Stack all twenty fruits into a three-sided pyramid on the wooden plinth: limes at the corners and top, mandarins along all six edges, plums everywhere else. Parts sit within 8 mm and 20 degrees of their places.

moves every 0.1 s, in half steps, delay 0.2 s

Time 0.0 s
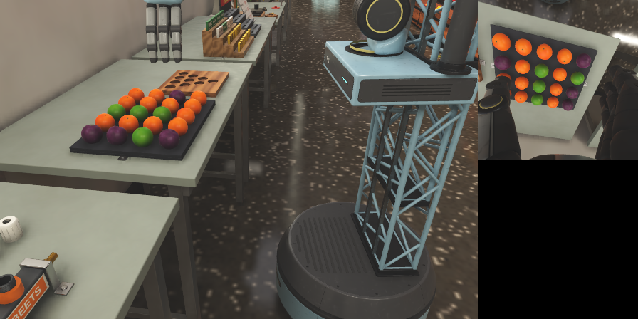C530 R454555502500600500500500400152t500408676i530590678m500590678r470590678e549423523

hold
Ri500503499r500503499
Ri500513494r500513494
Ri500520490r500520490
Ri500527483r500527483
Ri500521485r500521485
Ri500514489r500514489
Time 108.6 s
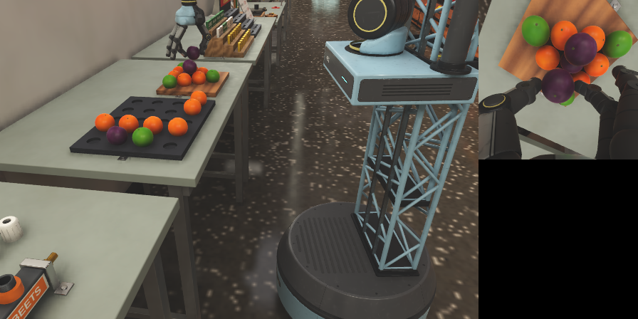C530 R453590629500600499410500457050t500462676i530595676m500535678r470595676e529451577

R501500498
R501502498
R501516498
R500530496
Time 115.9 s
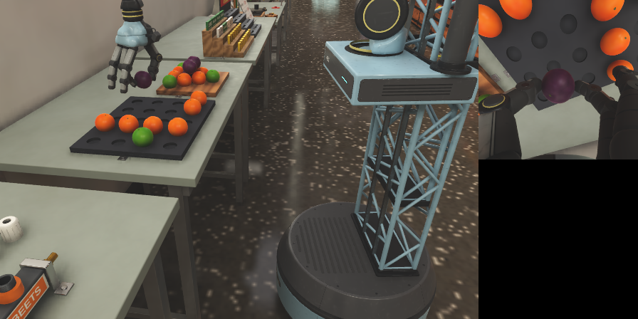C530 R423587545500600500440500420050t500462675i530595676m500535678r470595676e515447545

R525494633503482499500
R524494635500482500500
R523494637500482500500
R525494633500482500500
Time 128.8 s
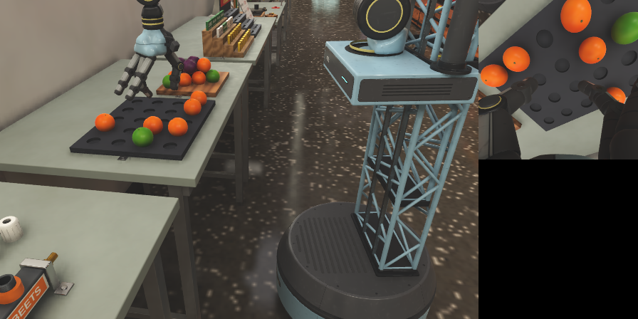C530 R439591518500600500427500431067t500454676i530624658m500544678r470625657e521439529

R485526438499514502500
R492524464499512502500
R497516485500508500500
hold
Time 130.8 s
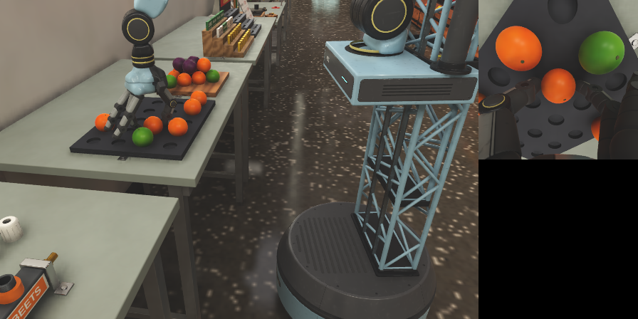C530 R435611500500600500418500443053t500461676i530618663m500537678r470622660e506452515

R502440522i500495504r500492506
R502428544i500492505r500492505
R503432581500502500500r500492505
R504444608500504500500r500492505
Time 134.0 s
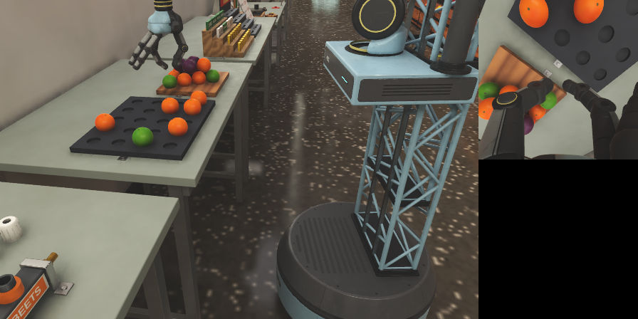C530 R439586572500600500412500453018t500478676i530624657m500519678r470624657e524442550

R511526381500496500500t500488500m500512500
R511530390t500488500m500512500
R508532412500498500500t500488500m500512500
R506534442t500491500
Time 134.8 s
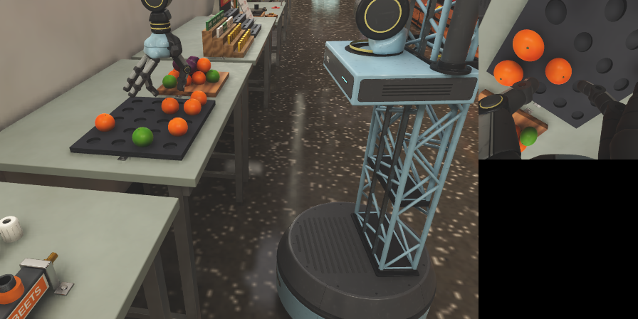C530 R441597539500600500413500450065t500455676i530624657m500543678r470624657e519442535

R502518501
R500540500t500502500m500498500
R501556498t500505500m500495500
R500556500m500495500
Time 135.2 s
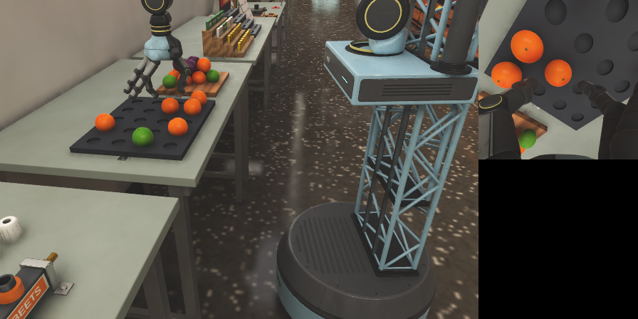C530 R442601539500600500413500450066t500454676i530624657m500544678r470624657e516444535

R503544499t500506500m500495500
R500528500t500506500m500495500
R500512500t500506500m500495500
Rt500502499m500496499
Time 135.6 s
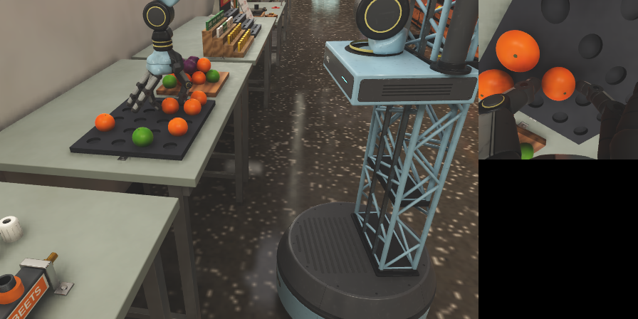C530 R442611538500600500413500450055t500460676i530624657m500539678r470624657e511449536

R500502500t500505498i500498502m500492498r500496503
Rt500508498i500493506m500487497r500493506
R500498500i500492507r500492506
R500484500t500508499i500492507r500492506
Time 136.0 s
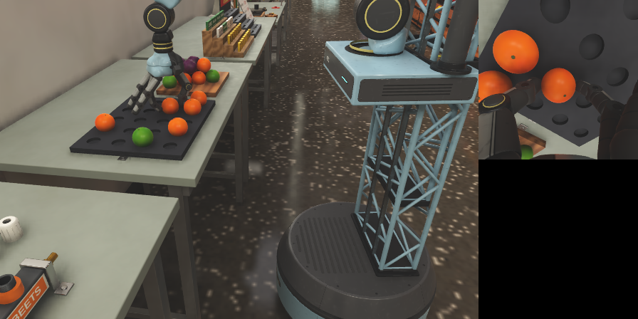C530 R442611538500600500413500450053t500461676i530622659m500537678r470621660e511449536

R501466503i500492506r500492506
R501442512i500492506r500492505
R501426528t500508498i500493505r500492505
R498422560r500492505
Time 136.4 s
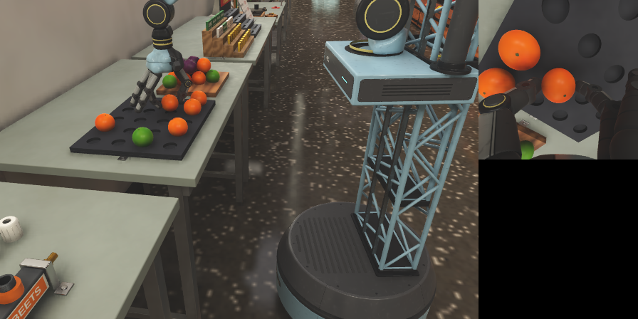C530 R442605539500600500413500450052t500462676i530612667m500537678r470611667e515446536

R500430590498502499500i500498501r500492505
R499448613498504499500m500488497r500492504
R499462622500506500500i500499500r500491504
R498472623501506498500i500496502r500493503
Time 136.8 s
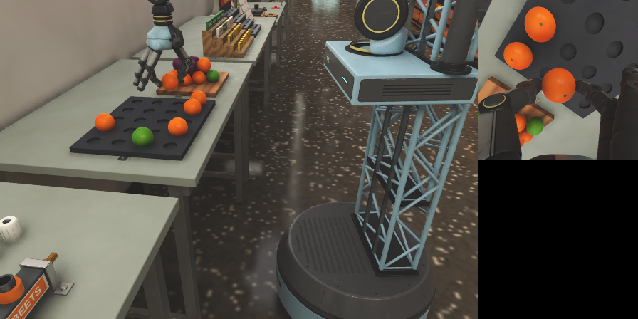C530 R441591556500600499413499451051t500462676i530607670m500537678r470601673e523440543

R499476626501506498500i500495503
R500480629500506500500i500494503
R501480627500506500500
R499480626502506501500
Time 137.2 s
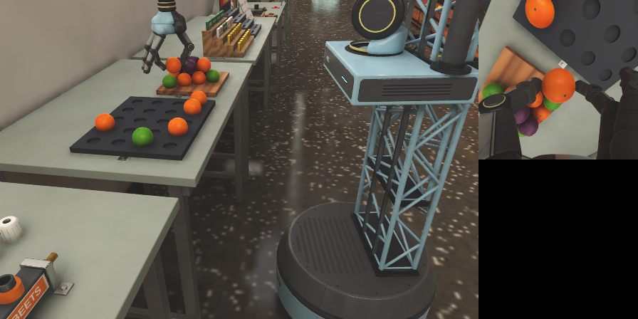C530 R441586581500600499411500455051t500462676i530602673m500537678r470595676e525442554

R499482626502508501500i500496502
R499482626502508501500
R499484626500506500500
R499490626500506500500
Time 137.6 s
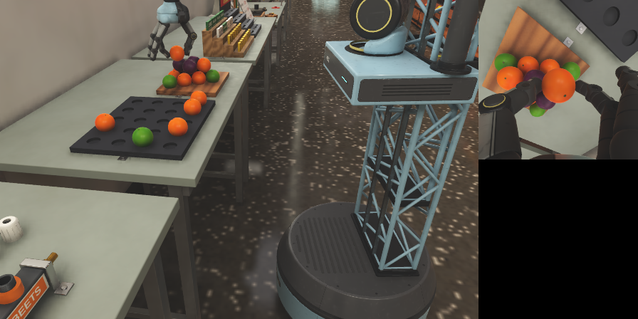C530 R441582604500600500409500459051t500462676i530598675m500537678r470595676e526445562

R501502623500506500500
R499520604502506501500
R500534581502506501500
R500540547
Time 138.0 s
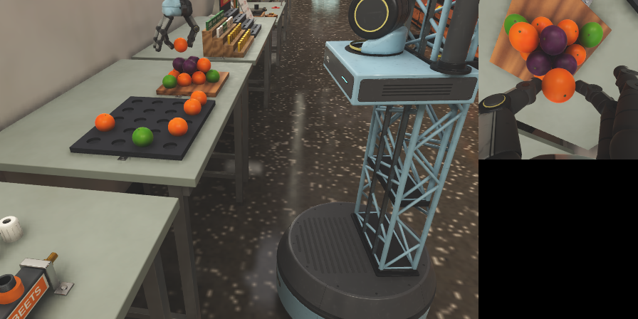C530 R441581630500600499407500463051t500462676i530597676m500537678r470595676e525452574

R499536522502502501500
R500522504502502501500
R498508499
hold
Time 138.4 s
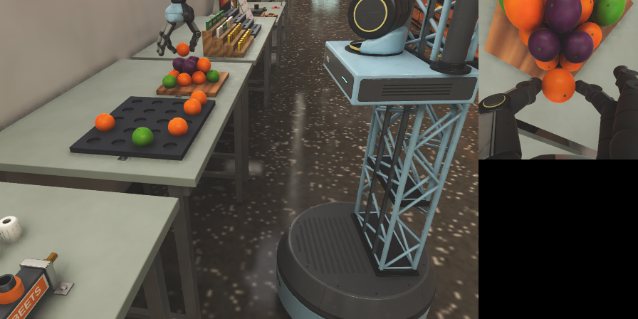C530 R441589639500600499406500466051t500462676i530597676m500537678r470595676e522461582

hold
hold
hold
R501498498
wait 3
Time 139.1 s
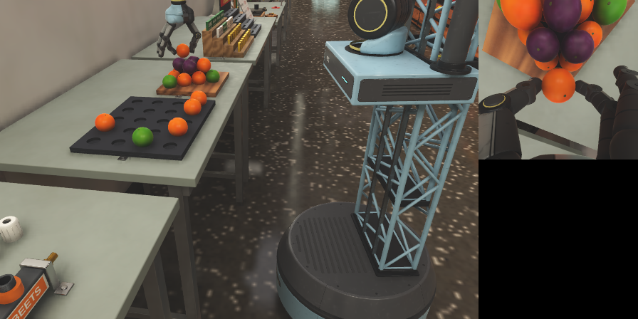C530 R441589639500600500406500466051t500462676i530597676m500537678r470595676e522460581

R499514497
R500530496
R501542494
R503542495t500506499i500499500m500491498
R502530496t500502500m500497500
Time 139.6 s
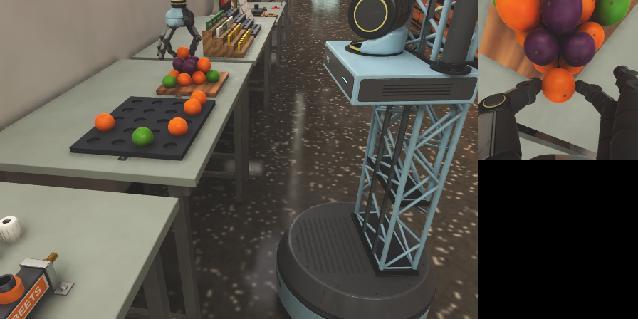C530 R441593638500600500406500466051t500462676i530597676m500537678r470595676e521462582

R501518498t500499500i500501500m500501500
Ri500501500
R501502498t500499500
Rt500499500m500500499
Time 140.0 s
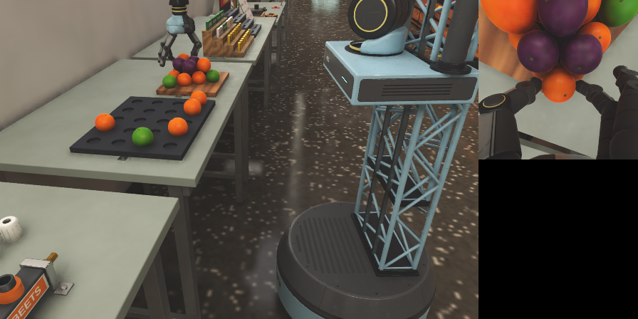C530 R441599638500600500406500466055t500461676i530597676m500539678r470595676e519464583

Rt500497500i500502499m500502500r500502499
Rt500492500i500510494m500507500r500511495
R500490500t500492499i500516491r500516491
R500474500t500495500i500520487m500504500r500517490
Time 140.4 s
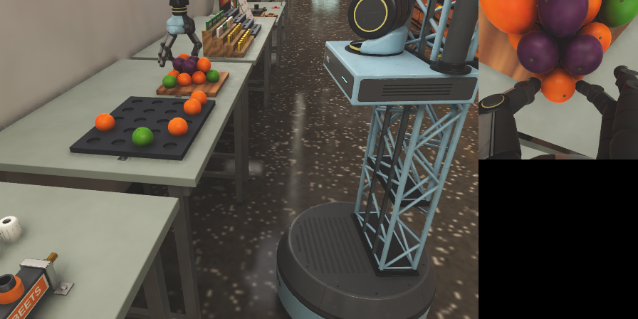C530 R441599638500600500406500466060t500457676i530600674m500541678r470598674e519464583

R503450490t500499500i500514490m500501500r500515490
R508430472i500510492r500511492
R516432440500504500500i500509492r500509493
R525452405500510500500r500507495
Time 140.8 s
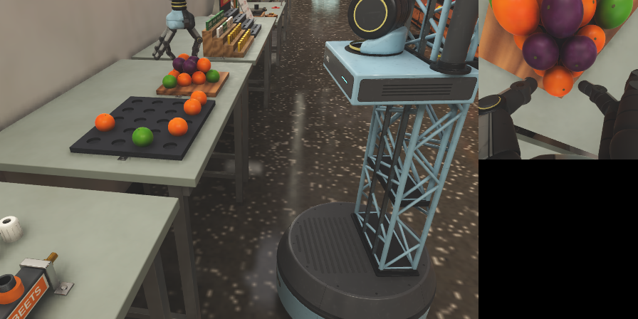C530 R442590635500600500406500466068t500453676i530617663m500545678r470617663e522459580

R531478381501516498500r500505496
R534496371499518497500i500504496
R537510370498520499500i500504496
R536516372498524499500r500503497
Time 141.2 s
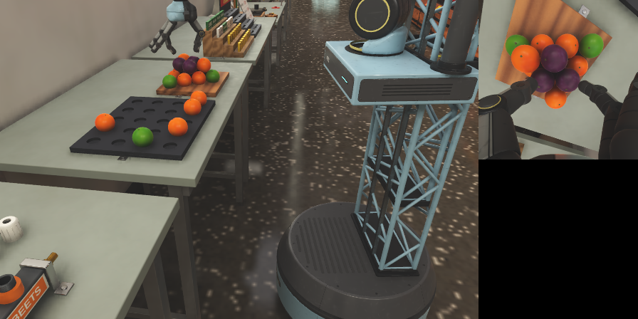C530 R448584613500600501403500475068t500453676i530622660m500545678r470623659e528445566

R537518370498524499500
R535518369498524499500
R536520372498524499500r500505496
R534520371498524499500
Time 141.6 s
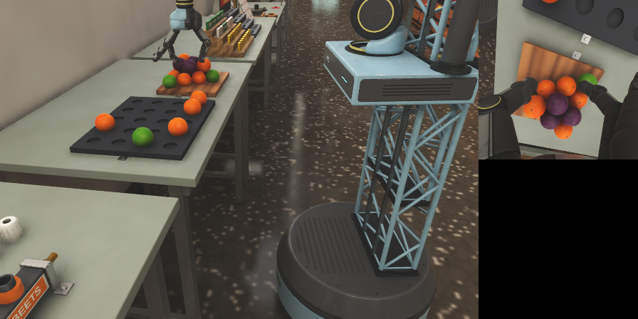C530 R454587590499600500401499490068t500453676i530622660m500545678r470622660e530439555

R532524379499522497500r500502498
R528526395501522498500i500505496
R522530419500520500500
R515530447498516499500i500502498
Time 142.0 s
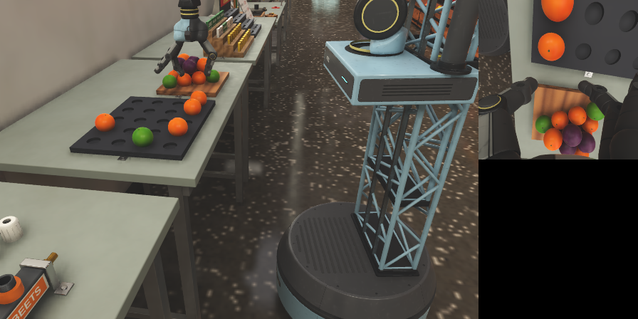C530 R461592564500600500400500507068t500453676i530622660m500545678r470625657e531434541

R508522472498510499500
R503512490
hold
hold
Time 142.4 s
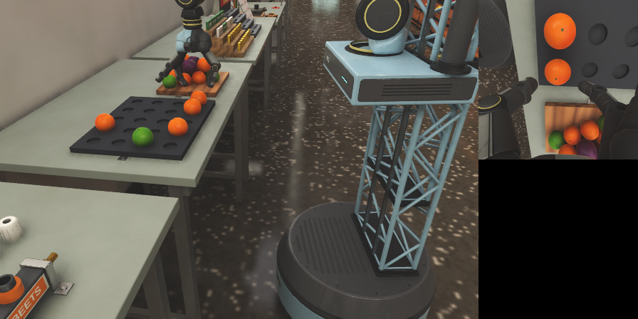C530 R464597554500600500402500517068t500453676i530625657m500545678r470625657e529434534

hold
hold
R500520500
R499540502t500502500m500498500
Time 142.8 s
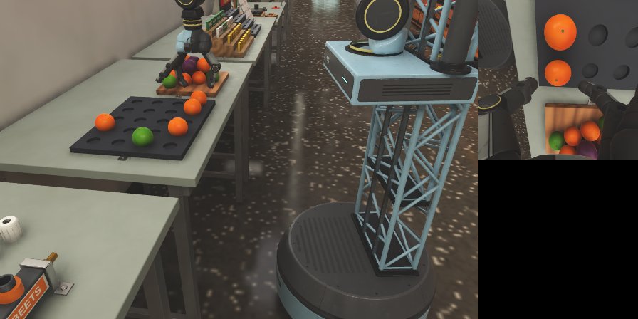C530 R464597554500600500401500517068t500453676i530625657m500545678r470625657e529434535

R499556502t500505500m500495500
R499554502
R502544501t500505500m500495500
R500530500t500505500m500495500
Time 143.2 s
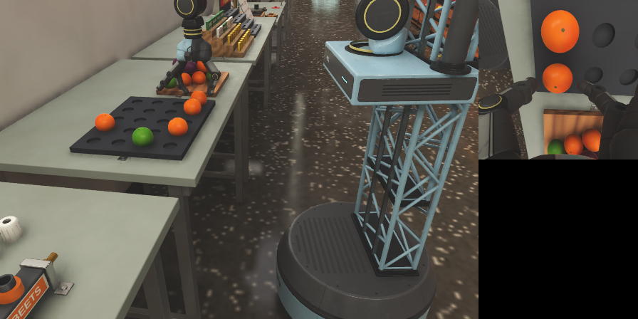C530 R464607554500600500401500517061t500456676i530625657m500541678r470625657e522440537

R500514500t500505500m500495500
Rt500499500m500495500
Rt500501500m500499500
Rt500504499i500497502m500494499r500497502
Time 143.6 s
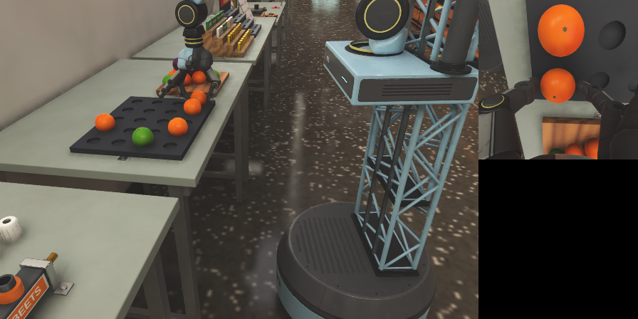C530 R464611554500600500401500517055t500459676i530625657m500537678r470625657e520442537

Rt500508499i500493506m500490498r500493506
Rt500509498i500493506m500489497r500493506
Rt500509498i500492506m500488497r500492506
Ri500492506r500492506
R502500501i500492506r500492506
Rt500508499i500492505r500492505
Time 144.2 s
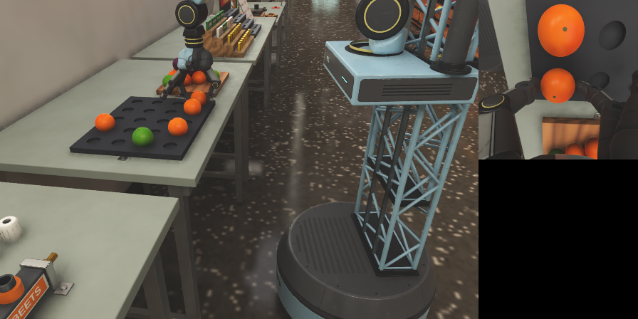C530 R464611554500600500401500517052t500461675i530615664m500536678r470615664e520442537

Ri500492505r500492505
Ri500492505r500492505
R500490500i500492505r500492505
R500472500
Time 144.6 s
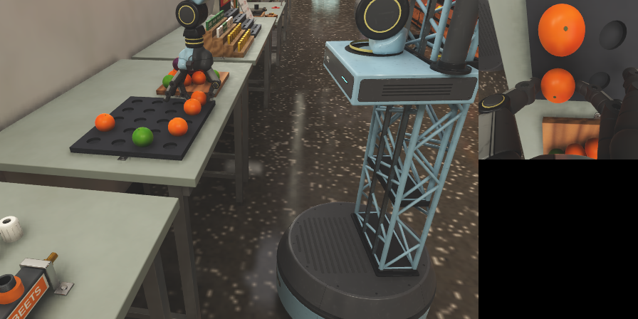C530 R464611554500600500401500517051t500461676i530607670m500536678r470607670e520442537

R494450511500502500500
R485430528500504500500
R470426557500508500500
R454432587500516500500
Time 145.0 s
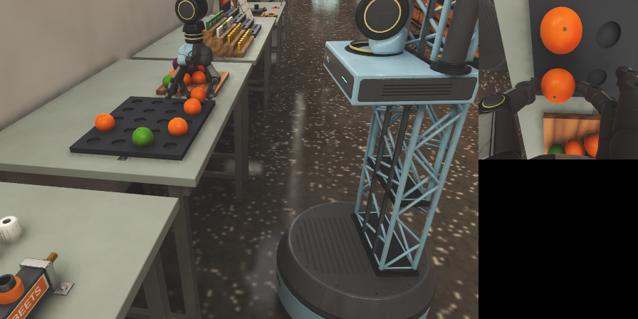C530 R463604556500600500402500518051t500461676i530599675m500536678r470599675e525438537

R442448605500524500500
R436462616500530500500
R437472618500532500500
R436478620500532500500
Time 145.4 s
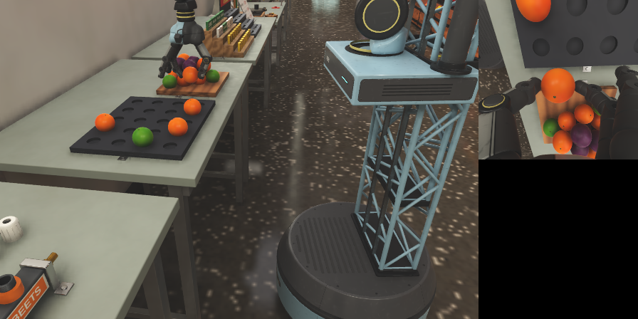C530 R455592571500600500404500528051t500461676i530599675m500536678r470599675e527437541

R438484612500532500500
R445492600502532501500
R458502580502528501500
R472512553501524503500
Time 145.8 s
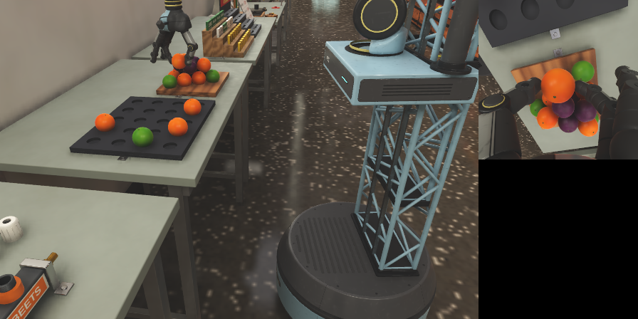C530 R441587597501600499414501552051t500461676i530599675m500536678r470599675e517448551

R484516530501518503500
hold
hold
hold
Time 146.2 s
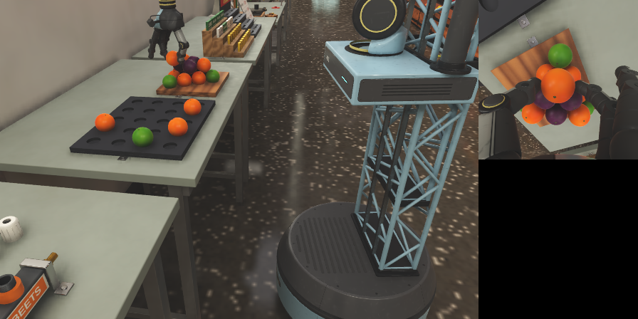C530 R436590608500600499423501564051t500461676i530599675m500536678r470599675e513453555

hold
R502516501
R503532504
R504542505
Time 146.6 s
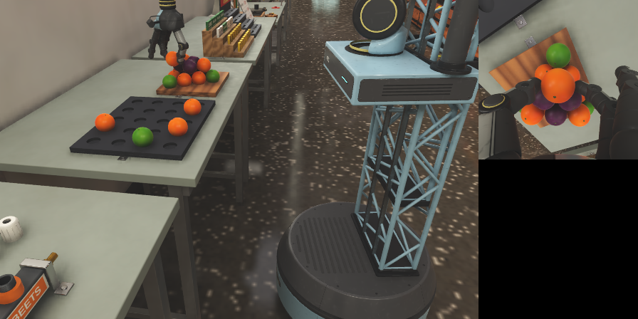C530 R436590608500600500423500564051t500461676i530599675m500536678r470599675e513453555

R504540505t500506499m500491499
R505530503t500502500m500497500
R504518502t500499500m500501500
R500506500
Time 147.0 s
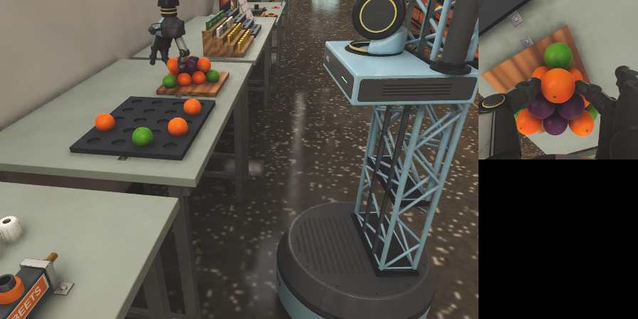C530 R437598608500600500423500564052t500461676i530599675m500536678r470599675e510457557

R500500500t500499500
Rt500499500m500501500
Rt500497500m500503500
Rt500493500i500508495m500507500r500508495
